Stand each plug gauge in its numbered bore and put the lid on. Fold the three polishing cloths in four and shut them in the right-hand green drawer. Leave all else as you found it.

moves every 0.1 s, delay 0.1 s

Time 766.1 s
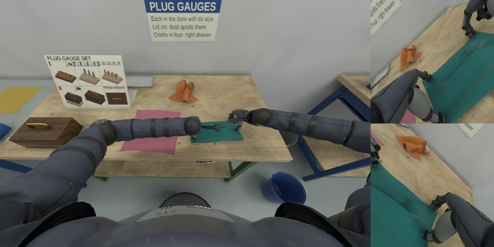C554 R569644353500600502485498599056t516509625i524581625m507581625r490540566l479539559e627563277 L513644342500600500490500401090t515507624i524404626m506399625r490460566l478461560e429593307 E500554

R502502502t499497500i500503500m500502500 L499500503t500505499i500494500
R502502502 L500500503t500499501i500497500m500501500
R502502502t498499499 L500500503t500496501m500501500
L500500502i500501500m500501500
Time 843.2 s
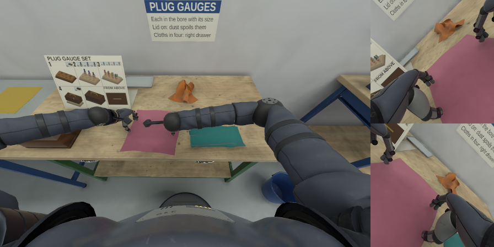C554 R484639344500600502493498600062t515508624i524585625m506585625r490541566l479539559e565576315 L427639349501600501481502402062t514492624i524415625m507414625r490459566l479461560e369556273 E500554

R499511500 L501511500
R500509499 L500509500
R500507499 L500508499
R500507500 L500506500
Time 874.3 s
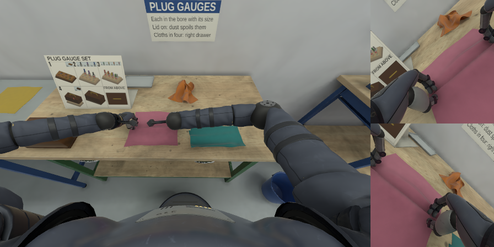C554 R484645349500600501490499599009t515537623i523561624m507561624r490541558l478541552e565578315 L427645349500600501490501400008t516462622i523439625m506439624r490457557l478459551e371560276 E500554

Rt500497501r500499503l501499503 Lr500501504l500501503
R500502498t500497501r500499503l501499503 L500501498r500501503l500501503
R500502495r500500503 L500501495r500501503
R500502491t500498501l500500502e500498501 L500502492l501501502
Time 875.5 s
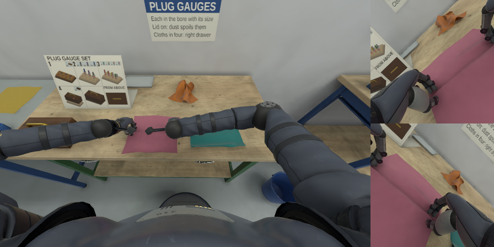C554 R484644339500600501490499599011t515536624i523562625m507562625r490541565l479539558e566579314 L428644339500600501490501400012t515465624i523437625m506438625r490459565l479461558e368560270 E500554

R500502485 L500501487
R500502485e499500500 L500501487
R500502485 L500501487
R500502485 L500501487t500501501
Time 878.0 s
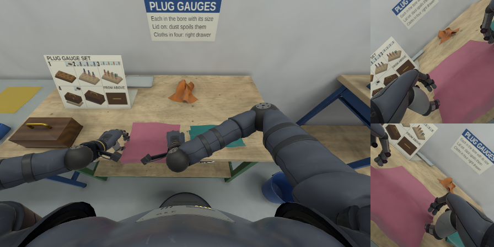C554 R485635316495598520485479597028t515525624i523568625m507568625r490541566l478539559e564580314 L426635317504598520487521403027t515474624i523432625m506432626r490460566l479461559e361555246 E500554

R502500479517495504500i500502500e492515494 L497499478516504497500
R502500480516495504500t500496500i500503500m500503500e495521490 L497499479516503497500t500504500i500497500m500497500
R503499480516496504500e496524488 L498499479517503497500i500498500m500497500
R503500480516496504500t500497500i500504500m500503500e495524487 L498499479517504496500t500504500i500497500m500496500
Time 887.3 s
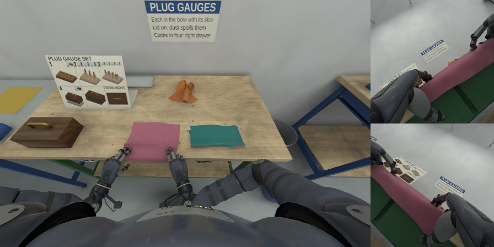C554 R483654307473560576479420556081t515499624i524595625m506595625r490539564l478539559e573619281 L427655307523560576483580442081t515501624i524405625m506405626r490460565l479461559e368579256 E500554

Rr499502506 Lr499500502
hold
Rr500502506
Rr500502506
Rr500502506
Rr500502506
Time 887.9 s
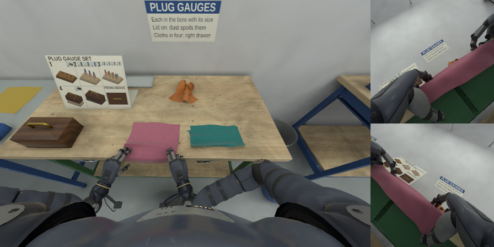C554 R483654307473560576479420556081t515499624i524595625m506595625r490540565l478539560e573619281 L427654307523560576483580442081t515501624i524405625m506405626r489460566l478461560e368579256 E500554

Rr500502506 Lr501500502
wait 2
R501503507 L500501502
R501502504 L500500499r500499501
R502501499 L499499495
R503499493 L498497489
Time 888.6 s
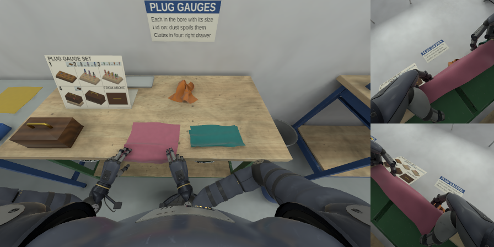C554 R483654306473560576479420556081t515499624i524595625m506595625r490541567l478539560e573619281 L427654306523560576483580442081t515501624i524405625m506405626r490460567l479461560e368579255 E500554

R503497488r500501503 L499495486r500500499
R502495484t500501500i500498500m500499500r500499498e501500498 L499494486t500499500i500501500
R502495487501499501500t500504500i500497500m500498500r500499496 L499488489499500501500t500497500i500502500m500501499
R501496493503500501500t500509501i500495501m500496500r500499495l501500499 L500481495498500501500t500492501i500504501m500503500r500500498l500500499
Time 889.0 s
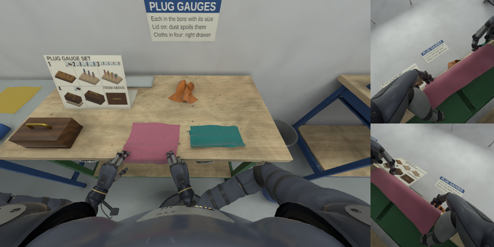C554 R484653301473560575479420557081t515499624i524594625m506595625r490542571l478539560e574620278 L426653301524561576483579442081t515501624i524405625m506405626r490460567l479461560e366577252 E500554

R501499496504500501500t500506500i500495500m500495500l501500500 L501473500497500501500t500496500i500504500m500505500r500500499l500501500
R501499496504500502500t500502500i500498500m500499500e502504493 L502468501496500501500t500496500i500503500m500503500
R502498496505500502500t500508500i500494500m500496500r500500498l500500499e504505490 L503466501495500501500t500490500i500506500m500505500r500500498l501500498
R503498496506500502500t500502500i500496500m500496500r500499500l500500501e504505490 L504465503495500501500t500500499i501500500m500501500r500500501l501500500
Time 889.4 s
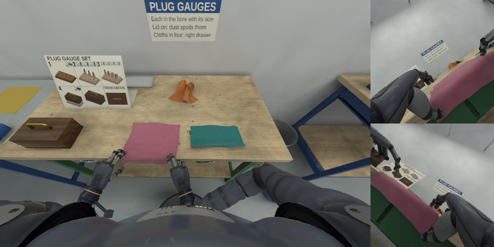C555 R484652298471556578480417552069t515506625i524589625m506590625r490541566l479539559e574621277 L426642299522565573481576438071t515495625i523410626m506409625r491460566l478461559e363567246 E500554

R502498496505500502500t500504500i500495500m500495500e502503493 L506470508493500502500t500493500i500504500m500505500r499500500l500499500
R501498498503500501500t500502500i500496500m500495500l500500501 L509479514490500503500t500500499i500503500r500500501
R501498499t500503500m500495500 L514488520488500504500t500498500i500504500m500505500l500500501
R501499499m500498500r500501499 L518494526486500505500t500499500i500501500m500501500
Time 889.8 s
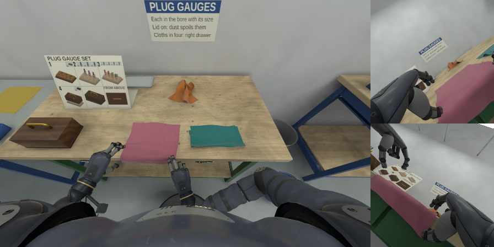C554 R485651297470550581482413547060t515510625i524584625m506586625r490540566l479539560e575622274 L429630303519573565479568430061t515489624i524414626m506413625r490460566l479461559e361554239 E500554

R502499498t500510499i500494500m500495499r500501498l500500498 L521497528484500505500t500492500i500503500m500504500r500500499l500500499
R502498498t500502500i500498500m500498500r500501500l500499500 L522499528484500504500t500498500i500501500m500501500r499500500l501500500
R501498498t500508499i500495499m500495499r500500499l500500499 L522500528484500504500t500492499i500505499m500505499r500500499l500500499
Rt500498500i500501500m500499501r500500501l500500501 L521500528484500504500t500501500i500501500m500501500r500500501l500500501
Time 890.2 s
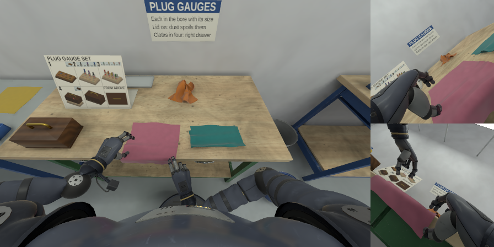C554 R485650296470550581482413546048t515517624i524579625m506580625r490541565l478539559e576622274 L437629313514587548475550417053t515485624i524417626m506417625r490460565l479461559e361557243 E500554

R501499499t500501500i500499500 L521501528484500505500t500494500i500503500m500504500r500500499l500500499
R501498499t500497500m500499500 L520503527483500505500t500501500i500501500m500500501r500500501l500500501e512510547
R501499498t500499500m500498500 L520506527483500505500t500495500i500504500m500502500r500500499l500500499
R501499499 L520511528485500505500t500502500i500502500m500502500r500500501l500500501
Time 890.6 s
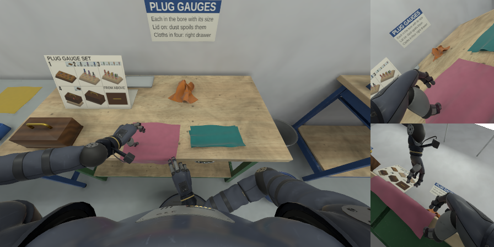C554 R486649296470550581482413547047t515517624i524578625m506579625r490540566l478539560e576622274 L446630325508596526472527408047t515482624i524420625m506420625r490460565l479461559e365563259 E500554

R501499499 L519517526487500504500i500502500
L515521521489500503500
L511521516492500503500m500501500
L507517510495500502500
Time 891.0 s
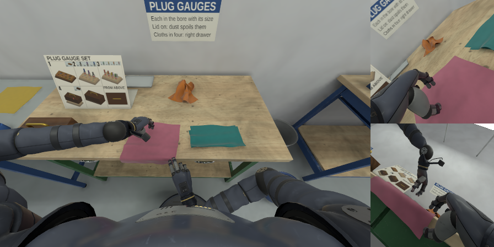C554 R486649295470550581482413547047t515516624i524578625m506577625r490541566l478539560e576622273 L453637335502600506471506405046t515483624i524422625m506422625r490460566l478461560e373566278 E500554

L504512505497500501500
L501509502
L500508501
L500507500
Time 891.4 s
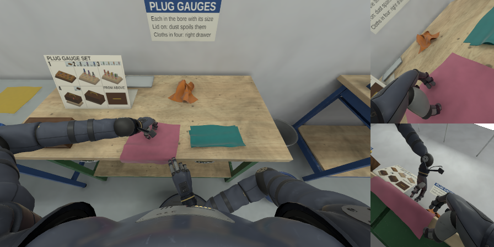C554 R486649295470550581482413547047t515516624i524578625m506577625r490541566l478539560e576622273 L455643338500600500470500404046t515484624i524422625m506422625r490460566l478461560e377568283 E500554

L500505500
hold
hold
L500502502500499500500
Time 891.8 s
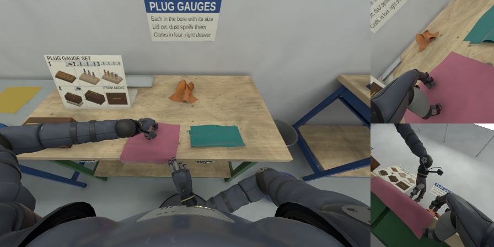C554 R486649295470550581482413546047t515516624i524578625m506577625r490541566l478539560e576622273 L455644338500600501471501404046t515484624i524422625m506423625r490460566l478461560e377569284 E500554

L500501505
L500501508500499500500
L500501510500498500500
L501501510e504498506
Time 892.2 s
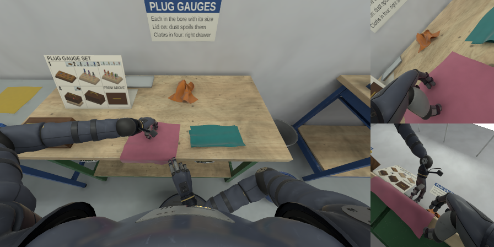C554 R486649295470550581482413546047t515516624i524578625m506577625r490541566l478539560e576622274 L455644340500600501472501404047t515485624i524423625m506423625r490460566l478461560e378569285 E500554

L500502510500498500500m500499500e504498506
L500502510
L500501510500498500500i500499500
L501501510t500498501
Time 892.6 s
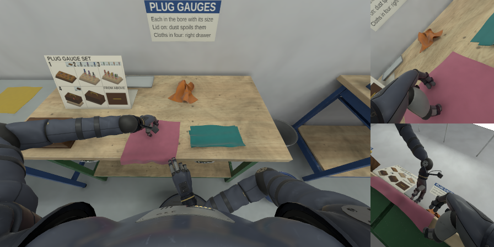C554 R486649295470550582482413546047t515516624i524578625m506577625r490541566l478539560e576622274 L455645344500600500474500403047t515485624i524423625m506423625r490460566l478461560e380569287 E500554

L501502510500499500500m501499501
L500502509500499500500
L500502507
L500502505501499500500m500499500
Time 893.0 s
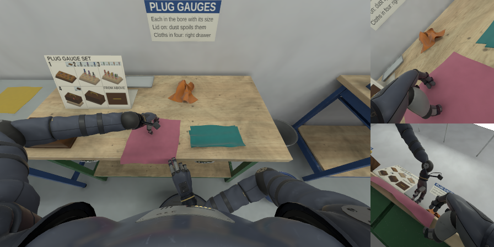C554 R486649295470550581482413546047t515516624i524578625m506577625r490541566l478539560e576622273 L456645348500600500476500403049t515486625i524422625m507422625r490460566l478461560e381569289 E500554

Lt500496499m499499500
hold
hold
hold
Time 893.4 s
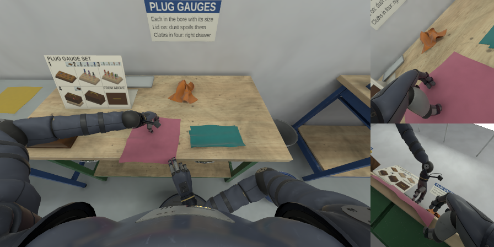C554 R486649295470550581482413546047t515516624i524578625m506577625r490541566l478539560e576622273 L456645349500600501477501403047t515484625i524422625m506422625r490460566l478461560e382569290 E500554

hold
Lm500501500
hold
L499500499
L500497498t500499500
L500491496
L500486495t500501500m500499500
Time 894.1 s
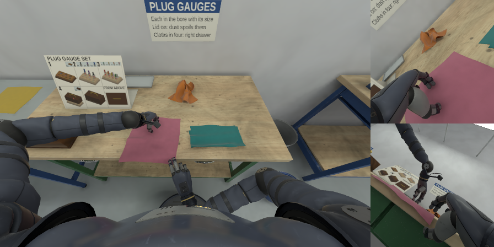C554 R486649295470550581482413547047t515516624i524578625m506577625r490541566l478539560e576622273 L456644348500600501477501403045t515482624i524422625m506423625r490460566l478461560e382569289 E500554

L499484494t500502500
L499485492
L496489489502500499500
L492493484506500498500
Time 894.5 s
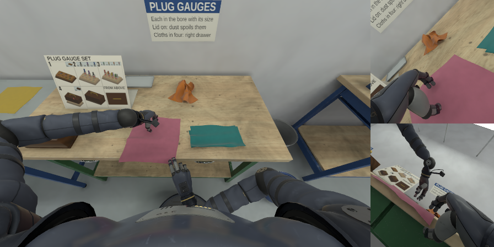C554 R486649295470550581482413546047t515516624i524578625m506577625r490541566l478539560e576622273 L455638346500600501477501403046t515483624i524422625m506422625r490460566l478461560e379567287 E500554

L486496477510501497500
L482497470513501497500e477500461
L479498466515501496500e476497454
L478498464516501495500
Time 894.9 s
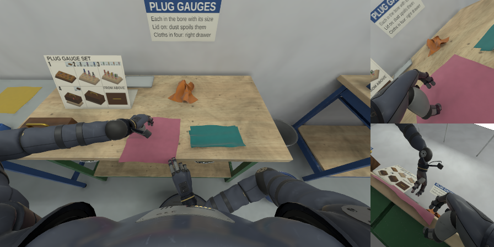C554 R486649295470550581482413547047t515516624i524578625m506577625r490541566l478539560e576622273 L450636337504599514476515404047t515484624i524422625m506422625r490460566l478461560e372567275 E500554

L478498463517501495500
L478499463517501496500
L477499463516501496500
L477500463516501496500
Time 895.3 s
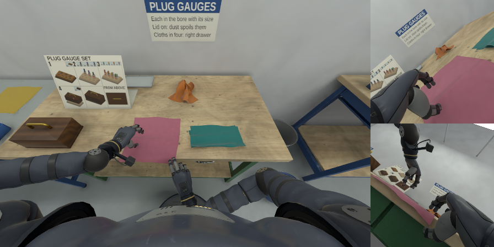C554 R486649295470550581482413547047t515516624i524578625m506577625r490541566l478539560e576622273 L441634323510592538477539411047t515484624i524422625m506422625r490460566l478461560e364564254 E500554

L478500464516502496500
L478500464516502495500
L478500465517501495500
L479502466516501495500
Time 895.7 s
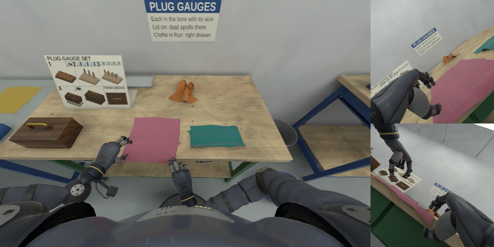C554 R486649295470550581482413546047t515516624i524578625m506577625r490541566l478539560e576622273 L432633308517580558478561423047t515484624i524422625m506422625r490460566l478461560e361557241 E500554

R500501499 L482505471515501496500
L486510478513501497500
L491516486511501497500
R500501500 L495522493509500497500
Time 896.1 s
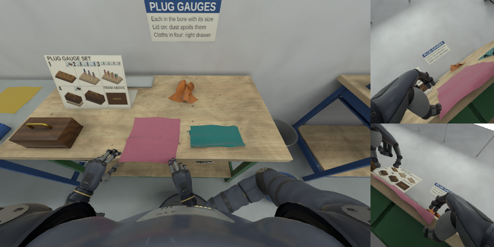C554 R486649295470550581482413547047t515516624i524578625m506577625r490541566l478539560e576622273 L424634296522564574481577439047t515484624i524422625m506422625r490460566l478461560e361559240 E500554

R500502500 L498524498507500498500
R500503501 L500524501507500498500e509532517
R499502503 L501520504506500498500
R498501505 L503515508504499499500
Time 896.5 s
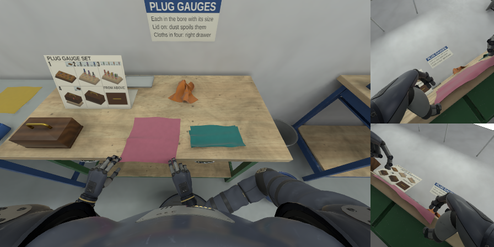C554 R486650295470550581482413546047t515516624i524578625m506577625r490541566l478539560e576622273 L423643295525553581484585449047t515484624i524422625m506422625r490460566l478461560e364572246 E500554

R497500508 L503509510502499500500
R496500510 L504505511
R496500511 L504502512
R496500511 L504501513
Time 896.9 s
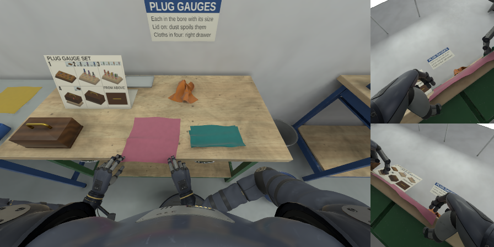C554 R485650298470550582482413546047t515516624i524578625m506577625r490541566l478539560e575622274 L424647299525550583486587453047t515484624i524422625m506422625r490460566l478461560e367578250 E500554

R496500511 L503500512
R496500509 L503500510
R498500506 L502499507
hold
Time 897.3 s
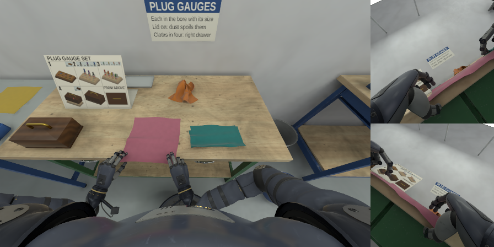C554 R483651303470550581482413546047t515516624i524578625m506577625r490541566l478539560e574621276 L426648304525550583486587452047t515484624i524422625m506422625r490460566l478461560e367579251 E500554

hold
hold
R500496499t500502500i500499500m500499500 L500497500t500498500i500501500m500501500
R500492499t501508499i500496499m500496499r500500499l501500499e500497504 L500495500t501492499i500504500m500504499r500500499l501500499
R500490498t500505500i500495500m500495500r500499500l501500500 L500494499t500495500i500505500m500505500r499500500l501500500
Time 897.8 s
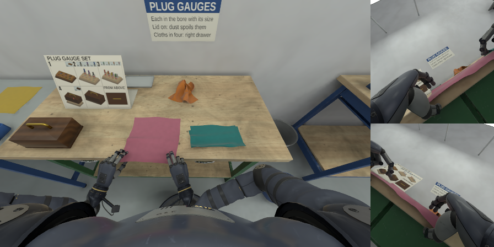C554 R483650303470550581482413547046t515516624i524578625m506577625r490541566l478539560e574621276 L426647304525550583486587452047t515484624i524422625m506422625r490460566l478461560e367579251 E500554

R501491497t500502500i500499500m500498500 L500495499t500496500i500505500m500505500r500500501
R501492497t500510499i500495500m500495499r500500499l500500499 L500495499t500498500i500504500m500504500r500500501
R501492497t500503500i500496500m500495500r500501500l500500501 L500495498t500497500i500501500m500501500r501500500
R501492497 L499495498t501488498i499506499m500505498r500500497l500500498
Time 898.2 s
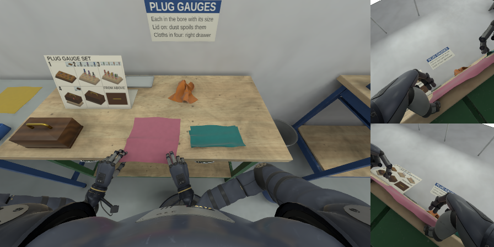C554 R483646302470550581482413547036t515522624i524574625m506573625r490540566l479539559e575620277 L426645304525550583485587452035t515478624i524428625m506428625r490460566l479461560e366577250 E500554

R501493497t500501501i500496500m500497501r500500501l500500501 L499496498t500497500i500504500m500505500r500500499l500500499
R501497498i500496500m500496500 Lt499498501l500500501
R501501499i500496500m500495500 L500501499t499501501i501503500m500503501r500500502l500500501
R501503499t500504500i500496500m500495500 L500503499t499498501i500504501m500504501r500500501
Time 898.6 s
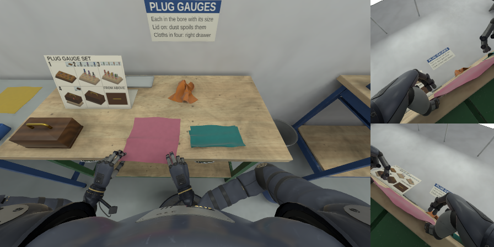C554 R483644301470550581482413547026t515526624i524568625m506567625r490540566l479539560e576620277 L426643303525550583485587452025t516472624i523432625m506433625r490460565l479461559e366576250 E500554

R500503498t499505500i500496500m500495500 L500503498t500496500i500504500m500504500
R500503498i500496500m500496500 L499502498t500496500i500504500m500505500
R501503498t500504500i500496500m500495500 L499502498t500495500i500506500m500505500
Rt500504500i500496500m500496500 L500503499t500496500m500505500
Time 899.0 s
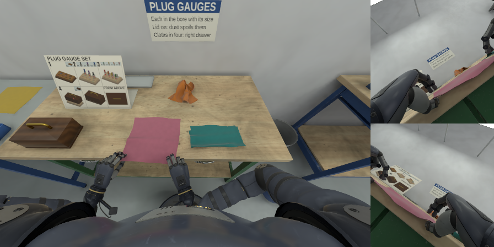C554 R483645301470550581482413547016t515531624i524563625m506561625r490540566l479539560e576621276 L425645303525550583486587452018t515470624i524437625m506437625r490460566l479461560e366576250 E500554

R501502499t500505500i500496500m500495500 L500503499t500496500i500505500m500505500
R501503499t500505500i500496500m500495500 L500503499t500495500i500506500m500505500
R500503498t500505500i500496500m500495500 L500502498t500495500i500506500m500505500
R500502498t500505500i500496500m500495500 L500502498t500495500i500506500m500505500
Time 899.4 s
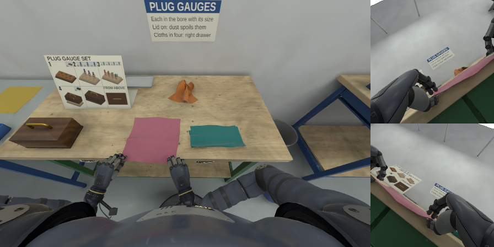C554 R484646300470550581482413547006t515536624i524558625m506556625r490540566l479539560e576621276 L425646302525550583486587452007t515465625i524443626m506443625r490460566l479461560e366577250 E500554

R500501499t500505500i500495500m500495500 Lt500495500i500507499m500505500
Rt500506499i500495500m500494499 L500501500t500495500i500506499m500505500
Rt500508499i500495500m500498499 Lt500493499i499506498m500506499
Rt500505499i500495499 Lt500492499i499503499
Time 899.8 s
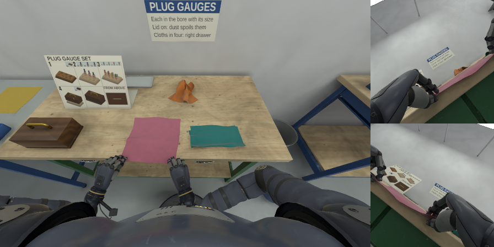C554 R484647300470550582482413546001t515538626i524553626m506553627r490540566l479539560e575621275 L425646302525550583486587452000t515461625i525448626m506448626r490460566l479461560e366578250 E500554

R500501500t500504499i500494499 Lt501490497i498506498m500505497
Rt501515495i498494498m499490496r500500499l500500499 Lt502479492i496512496m499511494r500500497l500500498
Rt502526489i496490496m499485493r500500497l501500497 Lt503469485i494517493m498516491l501500497
Rt504534483i495487493m498481490 Lt503467484i494518492m497517490r500500497
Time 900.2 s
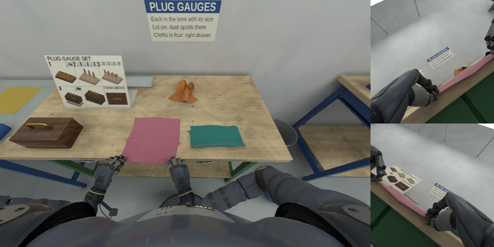C554 R484647300470550582482413546000t515538626i525550626m506554627r490540566l478539560e576621275 L425646302525550583486587453000t515460626i525448626m507448627r490460565l479461559e367578250 E500554

Rr500500497 Lt503468484r500500497l501499497
Rt504533484i496486493r500500497l501500497 Lr500500497
Li495518492r500500497l500500498
Rr500500497 Lr500500497l500500498
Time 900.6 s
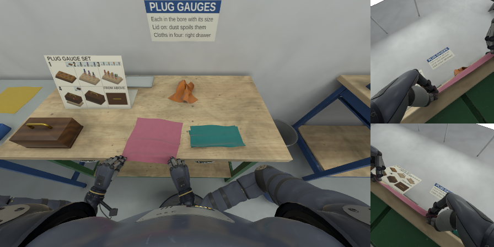C554 R484647300470549582482413546000t515541625i524550625m508553626r490540562l479539557e575621275 L425646302525550583486587453000t516458625i523449626m507450626r490460561l479460555e366578250 E500554

Ri495488494r500500497l500500498 Ll500500498
Ri494489495l500500498 Li495517492r500499497l500499498
Rr500501497l500500498 Ll500499498
Rl500501498
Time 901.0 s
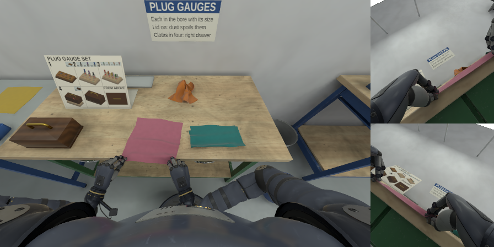C554 R484647300470549582482413546000t515541625i526548624m508553626r491540559l479539554e575621275 L425646302525550583486587453000t516458625i524450626m507450626r491460558l479460553e366578250 E500554

R500501500500500500500i497486494 Lr499499499l500499499
Ri498485493r499501499 Ll500499499
Rl500501499 Lr499499499
Ri495488494r499501499 Lr500498499
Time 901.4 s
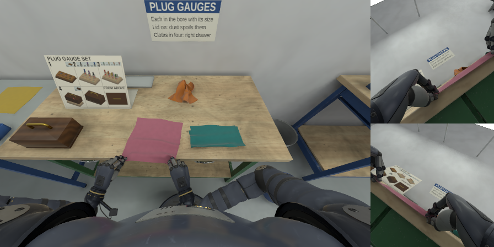C554 R484646300470549582483413546000t516541625i525548625m507553626r490541557l479540552e575621275 L425646302525550583486587453000t516458625i523449626m507450626r490459557l478459551e366578250 E500554

R501501501r500501499l500501499
Rr500502499
hold
hold
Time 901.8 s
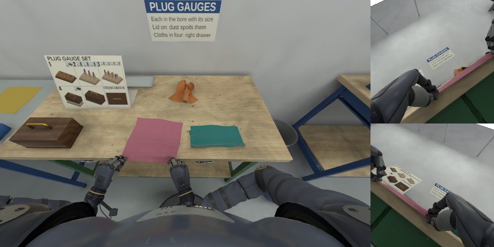C554 R484647300470549582482413546000t516541625i524549625m507552626r490543556l478541551e575621275 L425646302525550583486587453000t516458625i523449626m507450626r490457556l478458551e366578250 E500554

hold
R500497502499500500500 L500498502498500500500
R501493505497500500500 L500494505497500500500
R501488509495500500500e505494509 L500487509495500500500
R501484511493500500500e506492512 L501482513494500500500
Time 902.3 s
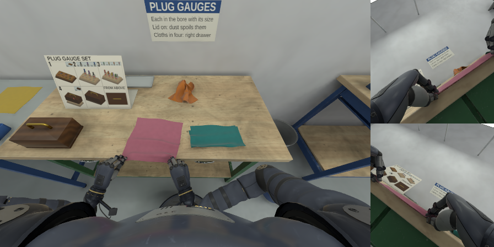C554 R484645300470551581482414548000t516541625i524549625m507552626r490543556l478541551e576621276 L426645302525552582486586450000t516458625i523449626m507450626r490457556l478458551e366576250 E500554

R501482513492500500500 L502478518494500500500t502473487i496515493m498513492
R501482514492500500500 L502479516492500500500t502472487m498514492
R502481514493500500500 L502479515492500500500t502471486i495516493r500500501
R502481514493500500500 L502480515493500500500t503469485m498515491
